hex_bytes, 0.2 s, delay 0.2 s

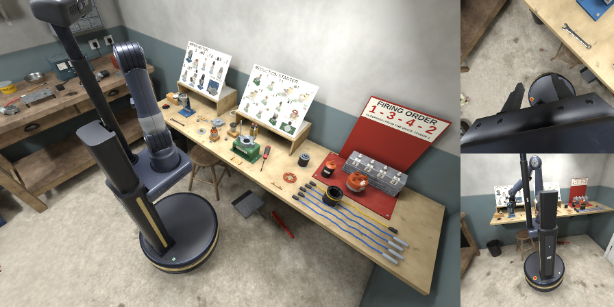R -510 760 1058, -9 96 26, 95 0 33, 58. Base. Camera 1771, 0 73 69, 100 0 0

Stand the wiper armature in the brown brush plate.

8017F880180080080077F77FA38800
